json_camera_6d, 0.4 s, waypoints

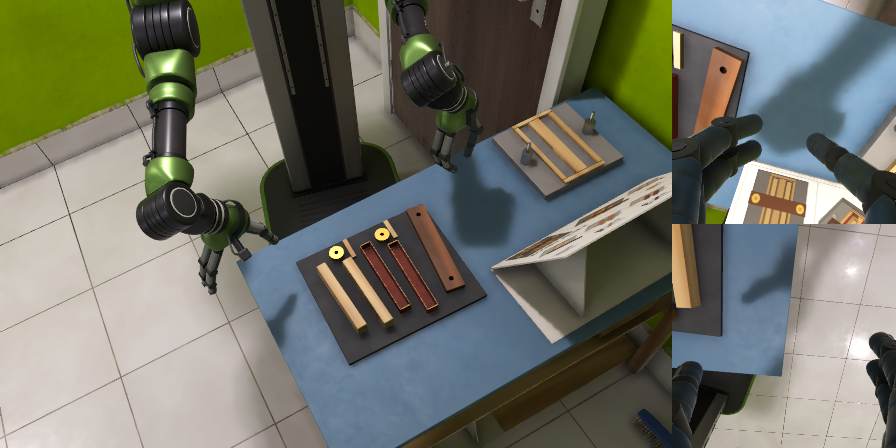R -178 69 1142, 12 57 81, -78 56 -28, 126, tips 0 -75 146, 12 74 147, -12 74 147. L 250 -136 1244, 16 69 71, 78 -53 34, 34, tips 0 27 145, 12 -25 147, -12 -25 147. Base. Camera 1122, -11 -56 -82
{"right": {"position": [-0.178, 0.069, 1.142], "rotation": [0.616, 0.599, -0.511, -0.779, 0.559, -0.284], "gripper": 0.126, "thumb": [0.000, -0.075, 0.146], "index": [0.012, 0.074, 0.147], "middle": [-0.012, 0.074, 0.147]}, "left": {"position": [0.250, -0.136, 1.244], "rotation": [-0.607, -0.500, 0.618, 0.779, -0.528, 0.338], "gripper": 0.034, "thumb": [0.000, 0.027, 0.145], "index": [0.012, -0.025, 0.147], "middle": [-0.012, -0.025, 0.147]}, "base": [0.000, 0.000, 0.000]}

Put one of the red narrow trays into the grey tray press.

{"right": {"position": [-0.179, 0.068, 1.142], "rotation": [0.616, 0.598, -0.512, -0.779, 0.558, -0.285], "gripper": 0.126, "thumb": [0.000, -0.075, 0.146], "index": [0.012, 0.074, 0.147], "middle": [-0.012, 0.074, 0.147]}, "left": {"position": [0.249, -0.138, 1.245], "rotation": [-0.607, -0.499, 0.618, 0.779, -0.528, 0.339], "gripper": 0.035, "thumb": [0.000, 0.027, 0.145], "index": [0.012, -0.025, 0.147], "middle": [-0.012, -0.025, 0.147]}, "base": [0.053, -0.077, -0.196]}
